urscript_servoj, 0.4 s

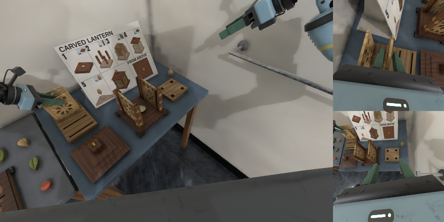R joints 94 46 -37 91 -93 85 -13, 605 -255 364, 45 55 -70, 76 -64 -1, 55. L joints 109 62 -105 74 -48 44 -60, 613 397 118, 43 -52 -74, -77 -64 0, 24. Torso joints 444. Base. Head -7 52. Camera 167 -9 550, 61 -7 -79, -12 -99 0
servoj([1.6321, 0.8044, -0.6412, 1.5875, -1.6301, 1.4806, -0.2204]) # right
rq_move(126) # right
servoj([1.9050, 1.0905, -1.8358, 1.2941, -0.8455, 0.7672, -1.0532]) # left
rq_move(200) # left
set_torso([0.444])
set_base([0.000, 0.000, 0.0000])
set_head([-0.1216, 0.9077])

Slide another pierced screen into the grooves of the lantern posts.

rq_move(255) # left
set_base([0.000, 0.000, 0.0002])
